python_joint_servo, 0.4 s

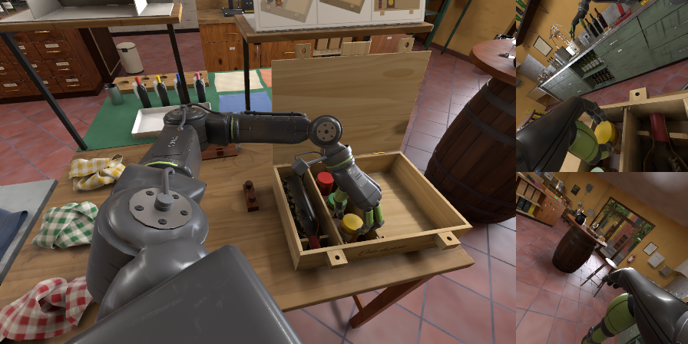R joints -29 63 57 124 76 -62 5, 404 -443 227, 41 4 -91, 90 11 41, 96, tips 15 -12 123, 21 106 124, 4 106 125, -13 107 122, -28 104 102. L joints 59 63 -63 109 110 -59 -49, 412 177 84, 2 -15 -99, -12 98 -16, 39, tips 15 -20 124, 24 -72 125, 6 -75 125, -10 -43 56, -22 -41 50. Torso joints 365. Base. Head 55 45. Camera 68 66 536, 41 58 -71, 82 -58 0
right.servo_j([-0.505, 1.094, 1.001, 2.163, 1.335, -1.087, 0.086])
right.gripper.move(0.096)
right.move_thumb(0.015, -0.012, 0.123)
right.move_index(0.021, 0.106, 0.124)
right.move_middle(0.004, 0.106, 0.125)
right.move_ring(-0.013, 0.107, 0.122)
right.move_little(-0.028, 0.104, 0.102)
left.servo_j([1.034, 1.107, -1.107, 1.910, 1.916, -1.034, -0.856])
left.gripper.move(0.039)
left.move_thumb(0.015, -0.020, 0.124)
left.move_index(0.024, -0.072, 0.125)
left.move_middle(0.006, -0.075, 0.125)
left.move_ring(-0.010, -0.043, 0.056)
left.move_little(-0.022, -0.041, 0.050)
torso.move(0.365)
base.move(0.000, 0.000, 0.000)
head.move(0.958, 0.786)

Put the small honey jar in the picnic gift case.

left.servo_j([1.017, 1.104, -1.112, 1.904, 1.908, -1.020, -0.869])
left.gripper.move(0.024)
left.move_thumb(0.017, -0.043, 0.118)
left.move_index(0.023, -0.061, 0.123)
left.move_middle(0.006, -0.066, 0.122)
left.move_little(-0.021, -0.042, 0.051)
